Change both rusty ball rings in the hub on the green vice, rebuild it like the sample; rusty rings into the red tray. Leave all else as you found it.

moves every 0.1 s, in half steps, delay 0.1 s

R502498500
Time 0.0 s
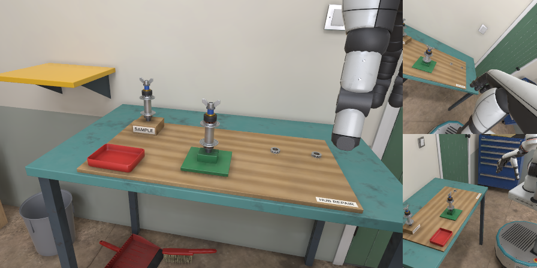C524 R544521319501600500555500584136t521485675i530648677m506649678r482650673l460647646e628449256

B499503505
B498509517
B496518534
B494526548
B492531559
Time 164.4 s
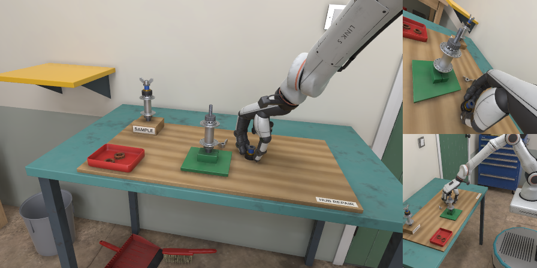C524 R540592425500600500450499587029t522538676i534588678m509589678r486557594l469556585e573463318

Rt500507499i499499499m500497499r500500497l501500498
Rt501512498i499497499m500495498r500500496l501501496
Rt500509498i500497499m500496498r500500496
Rt500509498i500495499m500495498r500500496l501501496
R501496498r500500496l501501497
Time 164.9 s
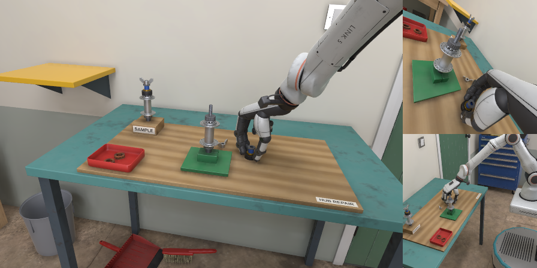C524 R540592424500600500450500587028t522540676i534588678m509589678r486557590l470557581e573463318

R501484498i499495499r500500496l501501497
R501468498r500501496l500501497
R499446497t501510498r499501496l500500497
R495428496r499501496l500501497
R488410493i499495498m499494498r499501496l500501497
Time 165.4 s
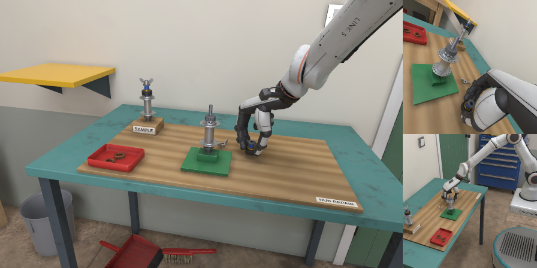C524 R540586424500600501450499587027t522540676i534588678m509589678r486558584l470558576e573461315

R480398491t501511497i499494498
R466396487t501512497r500502498l500501498
R453404482498500499500
R440412478r500502499
R430420476
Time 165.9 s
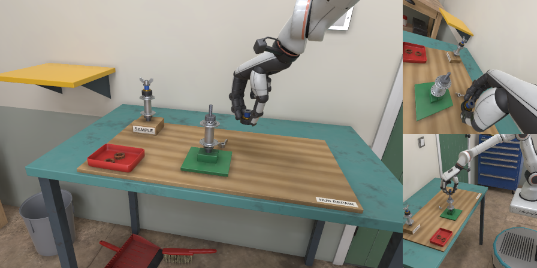C524 R532561422500600501451499587027t522540676i534588678m509588677r486560580l469560572e572455302

R426426474
R424432474
R435456478
R447482481
R468508488
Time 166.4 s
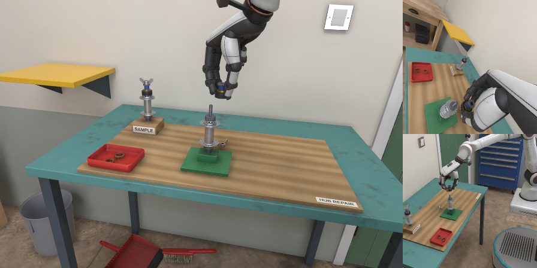C524 R511543416500600501451500587027t522540676i534588678m509588677r486561579l469560572e568453295

R485522494
R497520497
hold
hold
hold
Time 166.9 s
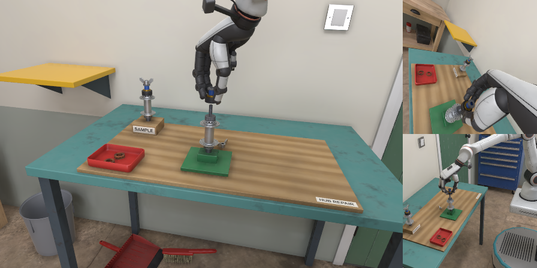C524 R508546415500600500450500587027t522540676i534588678m509588677r486561579l469560572e568453296

hold
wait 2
R502510501
R502520501t500512497
R500522500
R500516500
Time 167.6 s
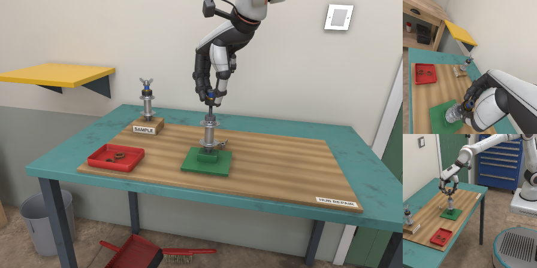C524 R508549415500600500450500587027t522540676i534588678m509588678r486561579l469560572e567454298

R501514498
R503512499
hold
hold
R502498496
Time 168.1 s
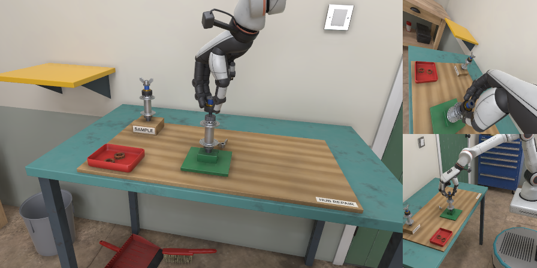C524 R507553415500600500450500587027t521540676i534588678m509588678r486561579l469560572e567454299

hold
R503500499
R503506499
R501514498
R501520498
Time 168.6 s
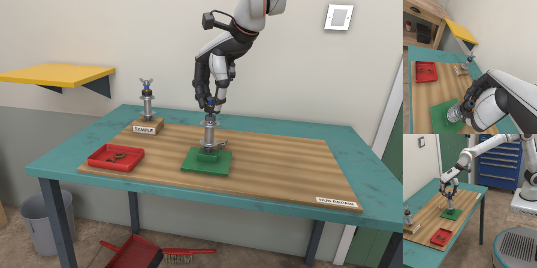C524 R507553415500600500450500587027t521540676i534588678m509588678r486561579l469560572e567454299

R503520499
R503518499
R501516498
hold
hold
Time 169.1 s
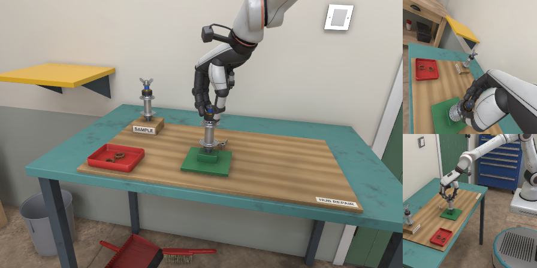C524 R507559415500600500450500587027t521540676i534588678m509588677r486561579l469560572e566455301

hold
R503500499t500509498i499496499m500496499
R503502499t500503500i500499500m500499500
Rt500499500i500501500m500501500
Rt500499500i500501500m500501500
Rt500499500i500502500m500502500
Rt500498500i500503500m500503500
Rt500495500i500508500m500507500r500499502l500499502
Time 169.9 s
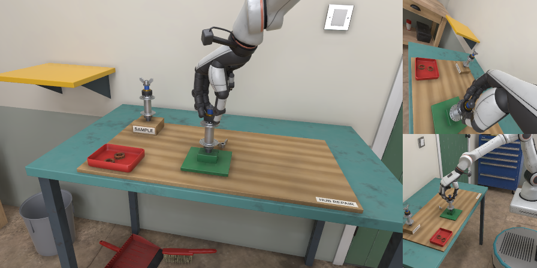C524 R507560415500600500450500587031t521538677i534590678m509590678r486561579l469560572e566455301

R502496496t500493500i500509500m500509500r500496505
R502488496t500496500i500507500r500498508l501497507
R501478498t500499500r500499506l502496506
R501462498t500501500r500500504l501498507
R502450496r500500503l501499505
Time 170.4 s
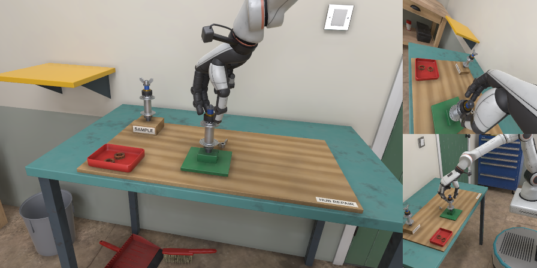C524 R507557415500600500450500587047t521532677i534600678m509600678r486558588l470555579e566454299

R501450498r500500503l500501504
R501462498r500500503l500500503
R501478498r500500503
Rr500500503
hold
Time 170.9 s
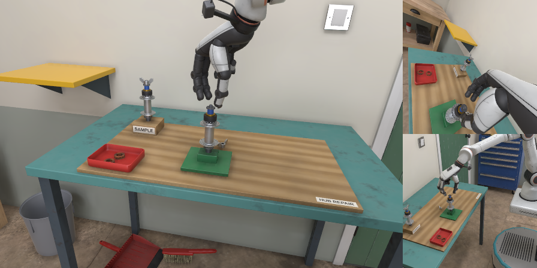C524 R507548415500600500450499587046t521532677i534600678m509600678r486557592l469555585e567453297

R503500497
Ri500501500
Rt500495501i499508502m500495497
Rt500481503i496523504m499476481
Rt500465501i492535501m499463454
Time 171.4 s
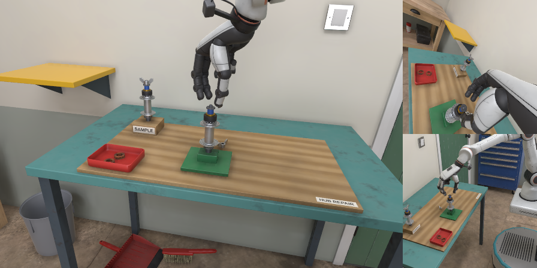C524 R508548415500600500450500587050t521529677i533606680m509596675r486558594l469555585e567453297

Rt501463498i491534496m500473447
Rt501472496i492524495m501490459
Rt500485497m501499475
Rm501499487
hold
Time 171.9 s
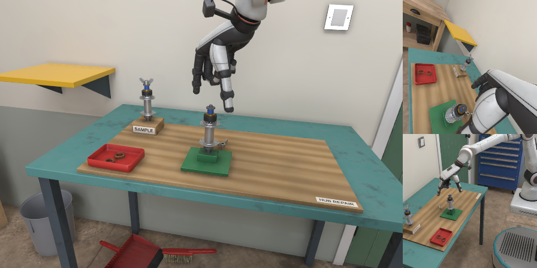C524 R508548415500600500450500587100t521485675i522648676m508562609r486558594l469555585e567453297

hold
hold
R510508511500494500500t500508502i500489502
R521520527500486500500t500514502i500484502
R535534546500478500500t500515501i500484501
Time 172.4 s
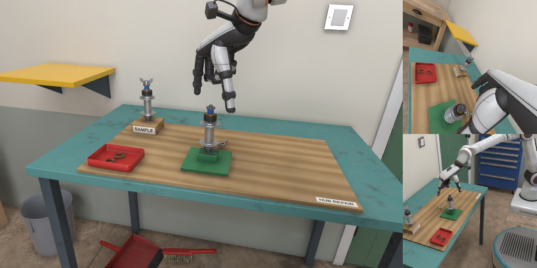C524 R509550418500600500446500584086t521492677i522637678m509562606r486558594l469555585e567454300

R543544560500470500500t500511500i500488500
R549554567500466500500t500509499i500488500
R551560568501466503500t500511500i500487500
R543572556501472503500t500511500i500488499
R534588543502478501500t500511500i500488491
